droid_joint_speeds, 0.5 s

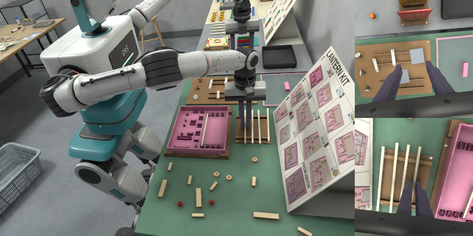R joints 104 1 -121 64 -63 70 -37, 535 -9 21, 0 0 -100, -100 -2 0, 8. L joints 122 44 -125 85 -67 81 -53, 516 305 123, 0 0 -100, 100 8 0, 58. Torso joints 271. Base. Camera 548 -725 647, -27 74 -62, 96 22 -16

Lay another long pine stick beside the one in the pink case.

[0.05, 0.02, 0.02, 0.02, 0.02, 0.04, 0.00, 1.00, 0.00, 0.00, 0.00, 0.00, 0.00, 0.00, 0.00, 0.55, 0.000, 0.000, 0.000, 0.000]
